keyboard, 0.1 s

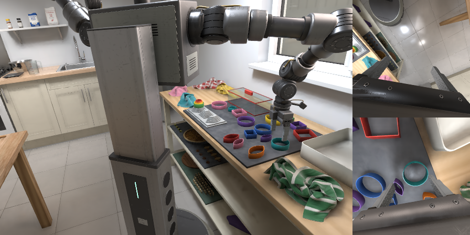R 427 513 900, -1 100 0, 10 0 -99, 89. L -455 89 1394, 0 100 0, -92 0 39, 110. Base. Camera 589, -3 40 91, 100 8 0

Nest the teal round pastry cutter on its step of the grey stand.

R> d2 f2 s3
